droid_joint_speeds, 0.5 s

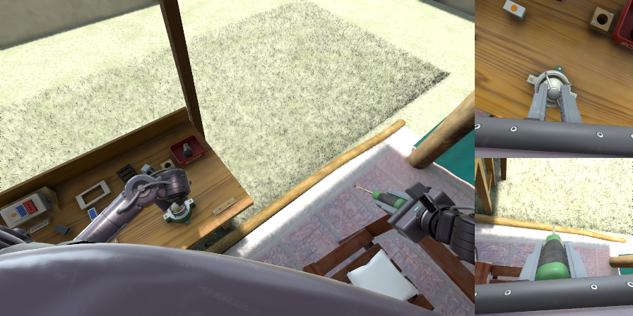R joints 93 107 -122 135 -26 -21 -141, 404 -316 312, 61 18 -77, 71 -55 44, 29. L joints -17 30 -13 115 -36 -88 -56, 356 284 157, 16 36 -92, 91 -42 0, 16. Torso joints 923. Base. Head 11 57. Camera 121 13 840, 53 11 -84, 20 -98 0

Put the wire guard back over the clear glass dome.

[0.00, 0.00, 0.00, 0.00, 0.00, 0.00, 0.00, 1.00, 0.01, 0.03, -0.03, -0.02, 0.01, 0.02, 0.02, 1.00, 0.000, 0.000, 0.000, 0.000, 0.00, 0.00]
